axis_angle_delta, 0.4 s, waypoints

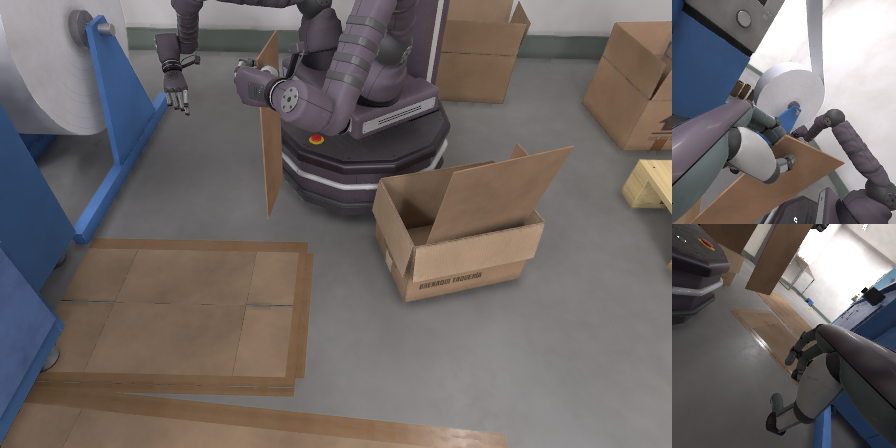R 505 -321 243, 9 31 -95, 21 92 32, 27, tips 15 11 122, 15 72 122, 6 35 80, -9 32 71, -22 32 63. L 441 222 623, -54 -80 -25, -82 57 -6, 0, tips 14 -38 138, 23 -51 140, 5 -51 141, -9 -37 57, -23 -36 52. Camera 822 1099 1081, -39 -59 -71, -84 55 0

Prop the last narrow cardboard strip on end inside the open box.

right position: 0.1 0.0 -0.1; rotation: -0.48 0.87 0.09 0.7; gripper: 2.9; thumb: 0.0 -0.1 0.1; index: 0.0 -0.1 0.0; middle: 0.0 0.0 0.0; ring: 0.0 0.0 -0.1; little: 0.0 0.0 -0.1
left position: -5.7 9.7 3.0; rotation: -0.09 -0.21 0.97 18.6; gripper: 0.0; thumb: 0.2 -2.8 -1.3; index: -0.3 1.5 -0.7; middle: 0.0 1.6 -0.9; ring: 0.0 0.0 0.0; little: 0.0 0.1 0.0
